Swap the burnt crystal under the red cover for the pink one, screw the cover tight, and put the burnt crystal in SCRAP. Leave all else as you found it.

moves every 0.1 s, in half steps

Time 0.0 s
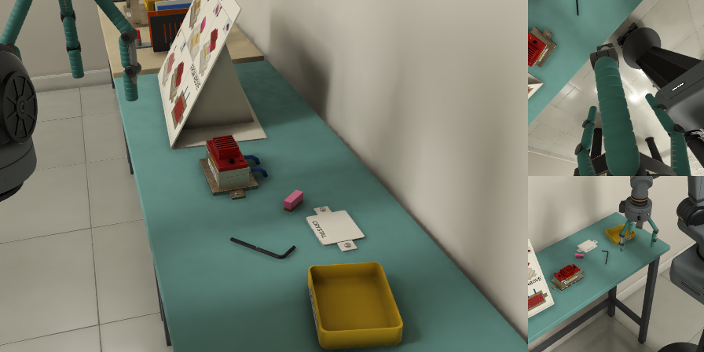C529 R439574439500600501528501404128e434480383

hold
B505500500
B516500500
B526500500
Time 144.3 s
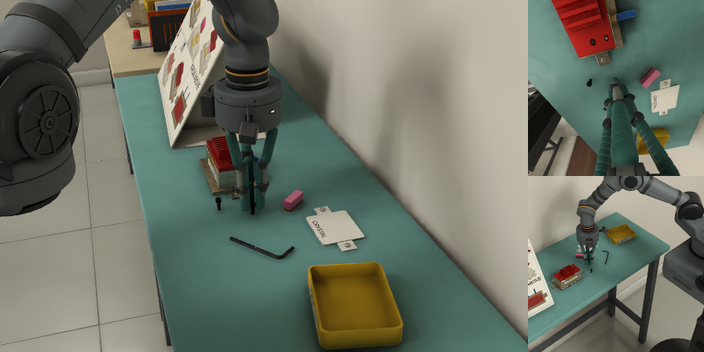C529 R491632468500600500572500570012e472518429

R500498500500500500513
hold
hold
hold
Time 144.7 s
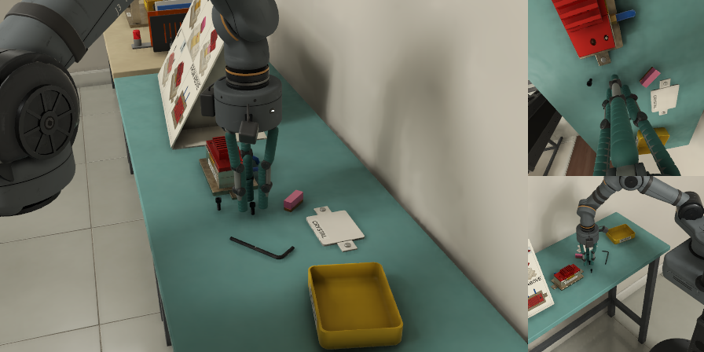C529 R491631468500600500572500570025e472518429

hold
hold
hold
hold
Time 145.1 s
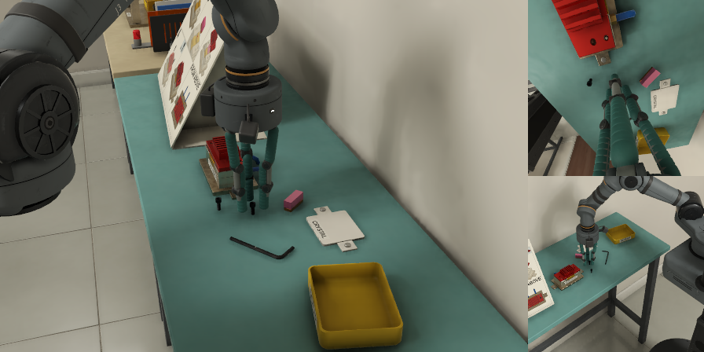C529 R491631468500600500572500570025e472518429

hold
hold
hold
hold
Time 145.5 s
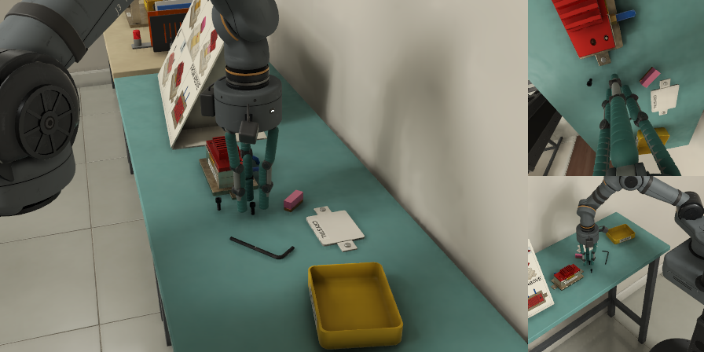C529 R491631468500600500572500570025e472518429

hold
hold
hold
hold
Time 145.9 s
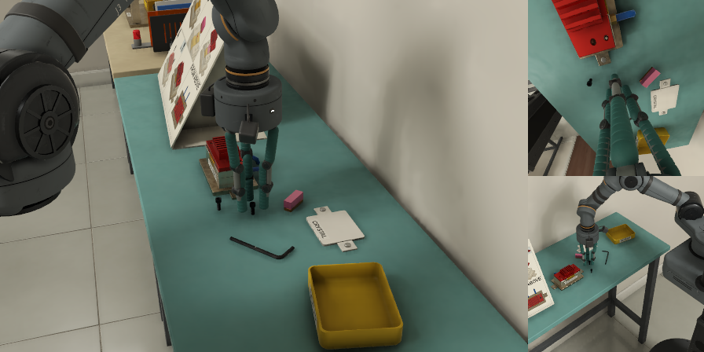C529 R491631468500600500572500570025e472518429

hold
hold
hold
hold
R500480500
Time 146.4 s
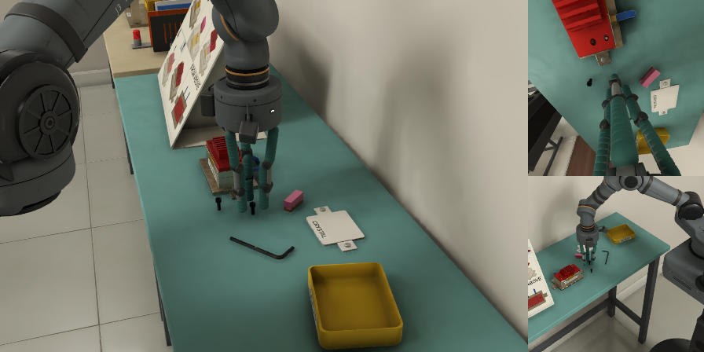C529 R491631468500600500572500570025e472518429

R499456502
R499442502500506500500
R497438505500514500540
R492442534500526500540
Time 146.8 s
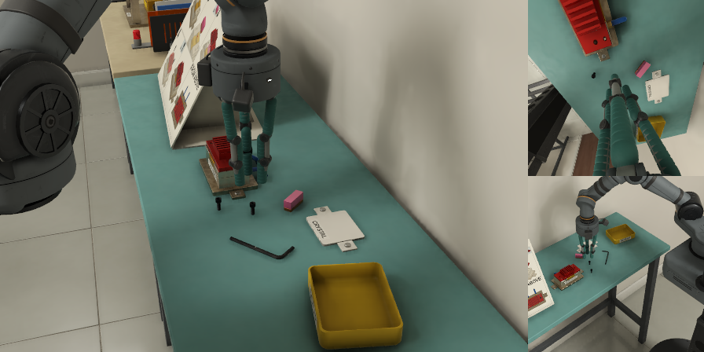C529 R491618469500600501577499564026e470511426

R481452569498536499540
R472474596497540501540
R469496607498538499540
R470506604500534500540
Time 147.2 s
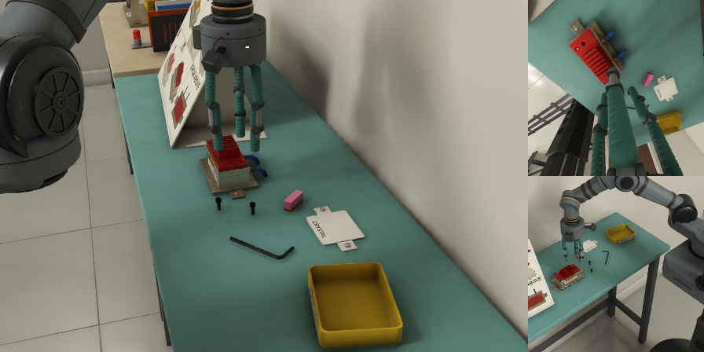C529 R485613490500600500592500540058e466513438

R473508589501530498533e480548566
R486518555501518498500
R495526524503508499500
R502518505
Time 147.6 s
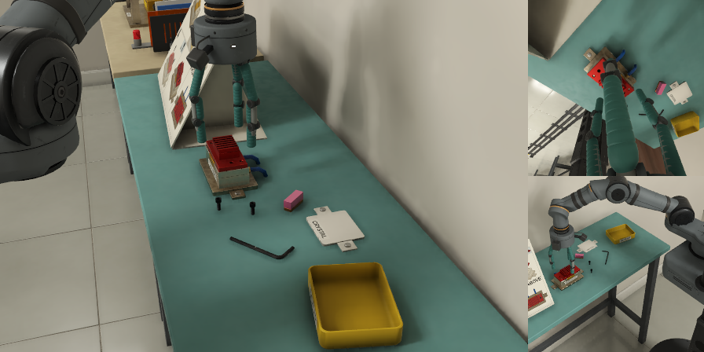C529 R482617500500600500596500528086e463522449

R500506500
hold
hold
hold
hold
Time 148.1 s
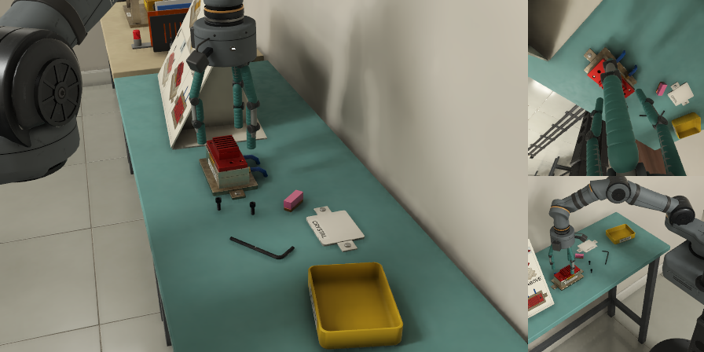C529 R482617500500600500596500528086e463522448

R500514500
R500530500
R500532500
R500526500
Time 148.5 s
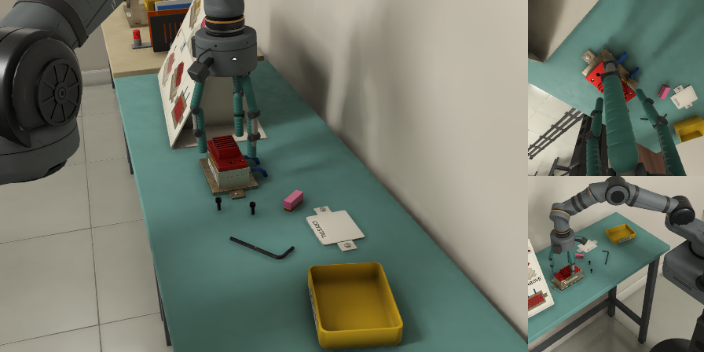C529 R482622500500600500596500528086e464524449

R500514500
hold
hold
R500500500498500499479
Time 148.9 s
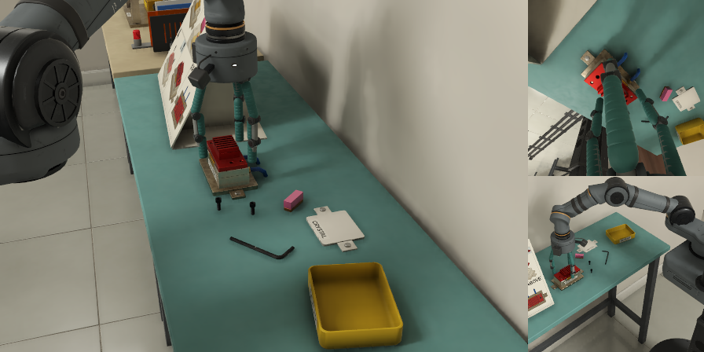C529 R482624500500600500596500528086e464525450

hold
hold
R500500500
hold
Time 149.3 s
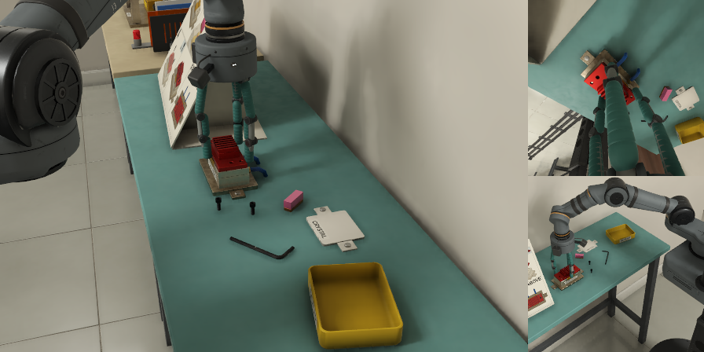C529 R482624500501600500596500528071e463526450

hold
hold
R500500500499500502492
hold
R500500500500500500500
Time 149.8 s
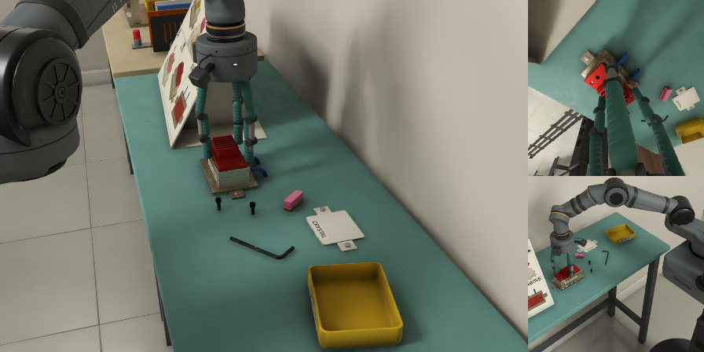C529 R482624500500600499596500528071e464526450

hold
hold
hold
R500488500
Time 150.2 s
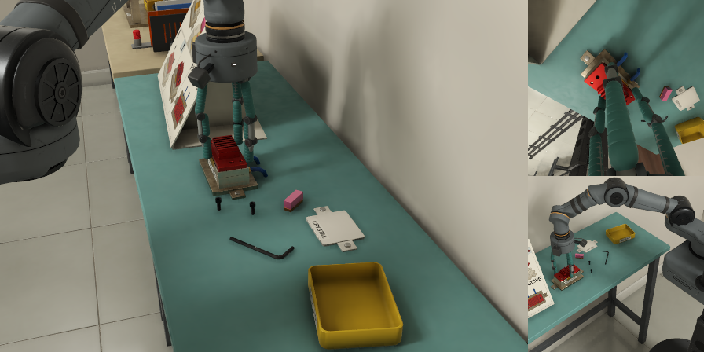C529 R482624500500600499596500528071e464526450

R496476500
R480468495
R460466487
R428474478
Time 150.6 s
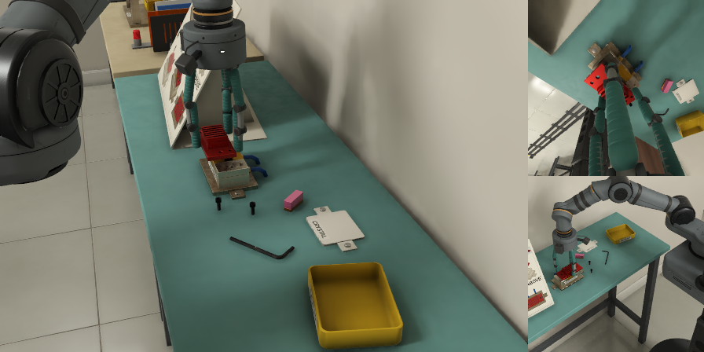C529 R476617499500600500596500528071e461520448

R403492469
R409530472
R437562479
R469572491
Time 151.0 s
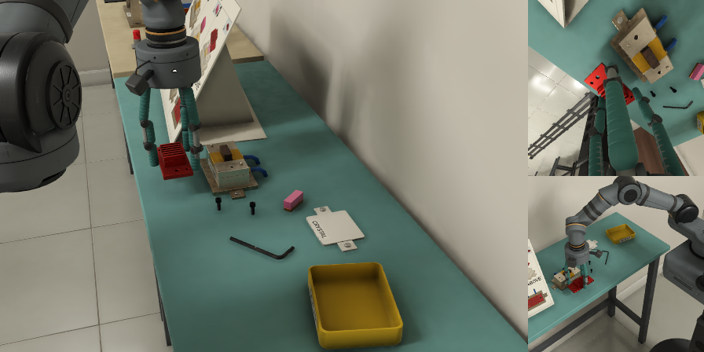C529 R459626493501600499596500528071e452517445

R492564498
R500544500502500501500
R500524500
R499510497
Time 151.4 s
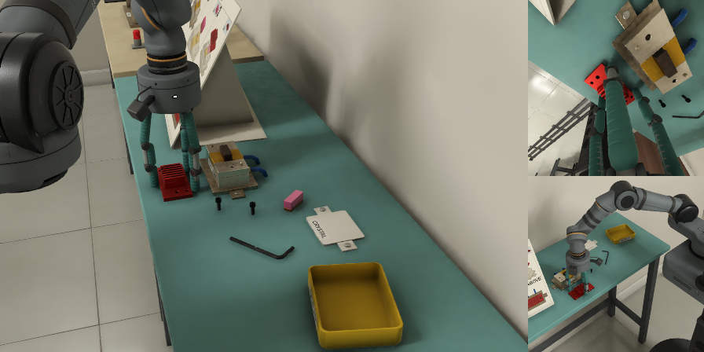C529 R458634493500600500596500528071e452523448

hold
hold
R500504500500500500516
hold
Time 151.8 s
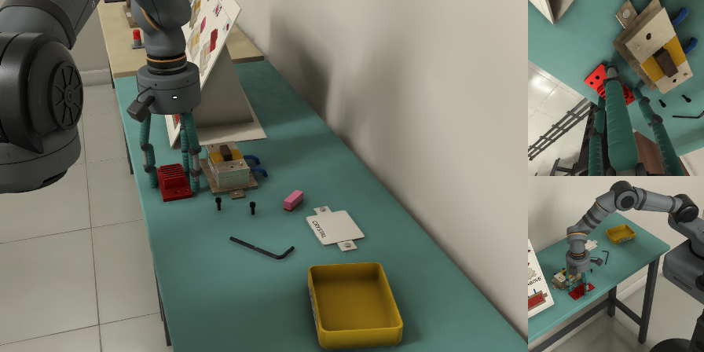C529 R458635493500600500596500528074e452524448

hold
hold
hold
hold
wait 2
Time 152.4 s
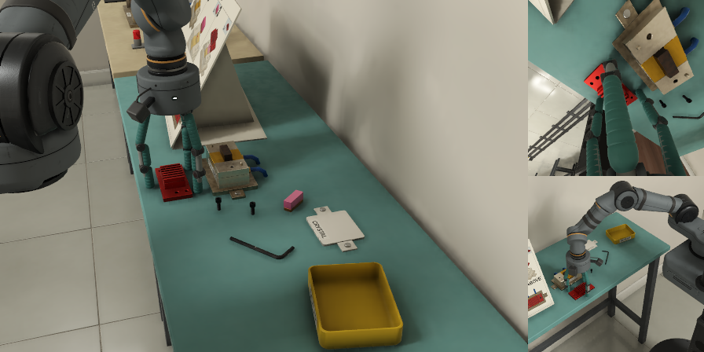C529 R458635493500600500596500528087e452524448

R500474500
R500448500
R503436499
R510440503500500500460
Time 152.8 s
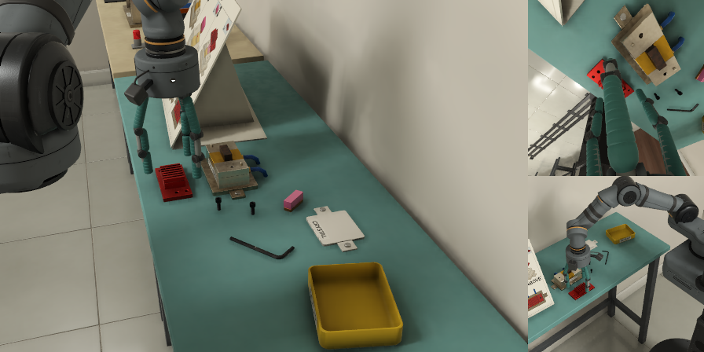C529 R459625493500600500596500528087e451518445

R538448513500500500460
R572458522499500502460
R589474527499500502464
R585490527
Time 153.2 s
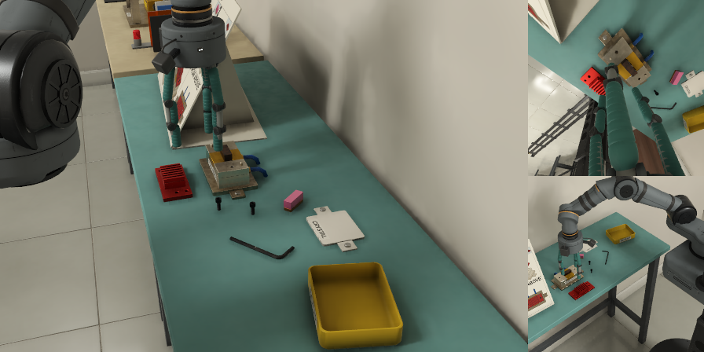C529 R472616497499600500596500528065e458516446

R560502519
R530510511
R511510505
hold
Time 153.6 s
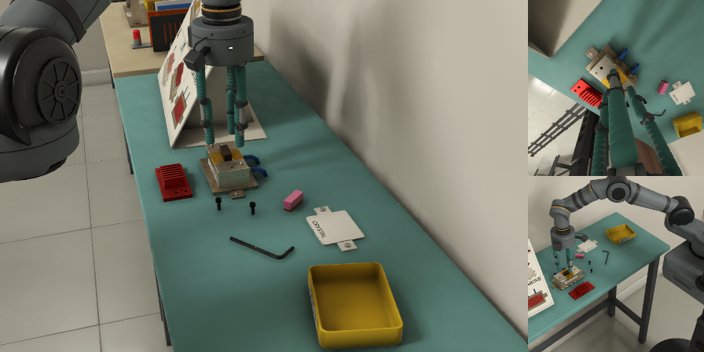C529 R481617500499600500596501528045e463521449

R500500500
hold
hold
hold
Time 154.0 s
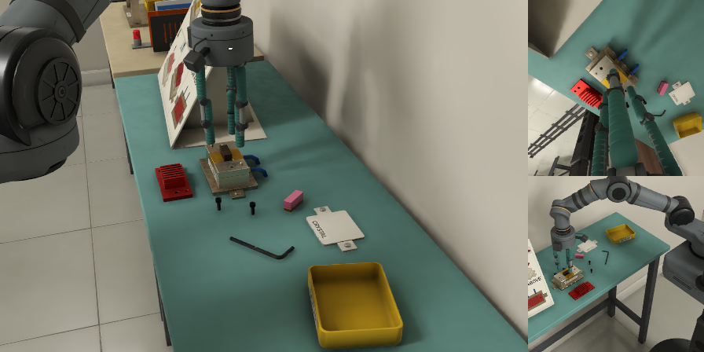C529 R481617500500600500596500528045e462520449

R501514498500500500494
R499528497
R499532497
R501526498e504520500
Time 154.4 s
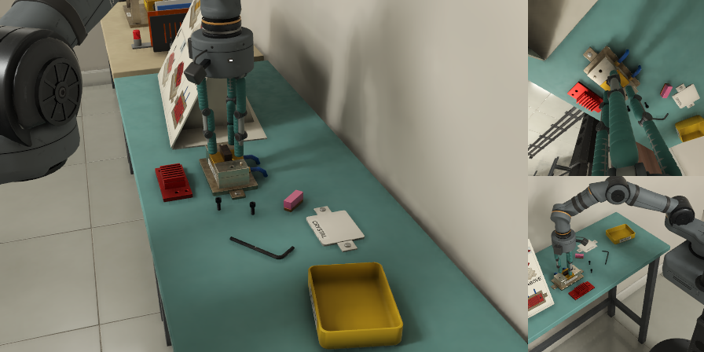C529 R480623500500600500596500528039e463523449

R501514498
hold
hold
R499500502
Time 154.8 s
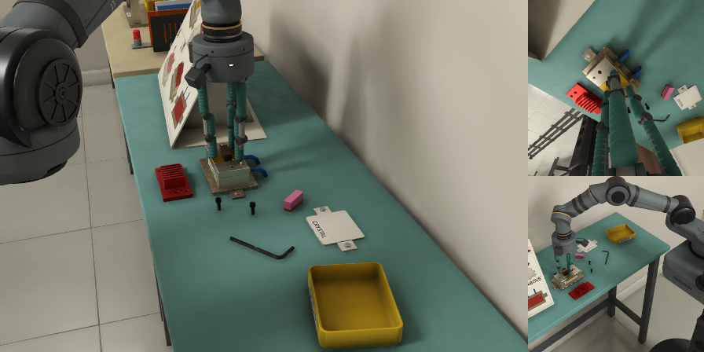C529 R480624500500600500596500528039e463524449

R500500500498500499479
R500500500
hold
hold
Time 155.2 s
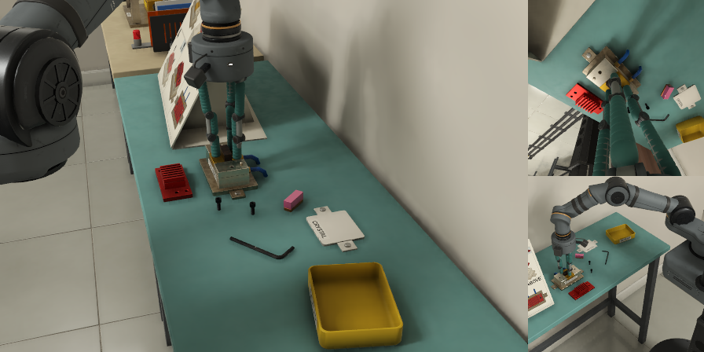C529 R480624500500600500596500528025e463525449

hold
hold
hold
R500500500500500500494
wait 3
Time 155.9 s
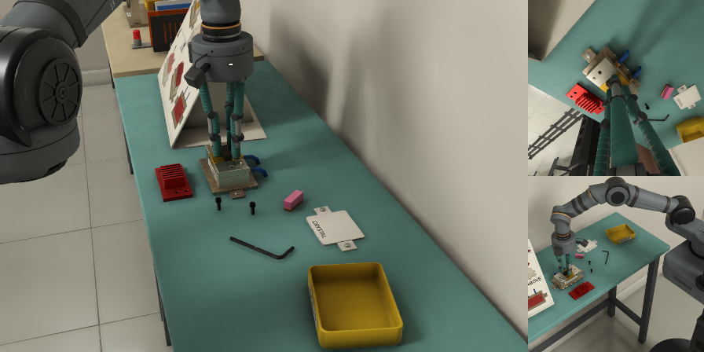C529 R481624500500600500596500528023e463525450

hold
hold
hold
R500484500
R503468495500502500500
